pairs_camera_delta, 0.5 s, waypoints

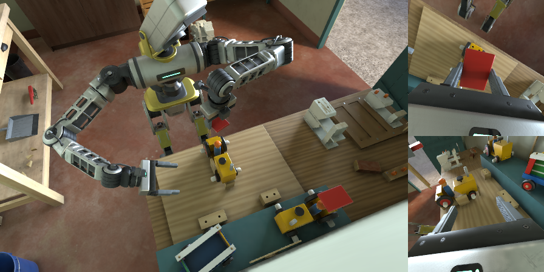R -104 151 784, 92 11 38, 12 84 -53, 90. L 45 -54 794, 0 44 90, 81 -53 26, 57. Base. Camera 918, -5 -54 -84

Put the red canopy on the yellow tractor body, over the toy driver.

R: position x=+0 y=+0 z=+0 | L: position x=-3 y=+27 z=+35 rotation rx=+1.3 ry=+6.5 rz=+15.0 grip=-11 | base forward=+0 left=+0 turn_left=+0.0
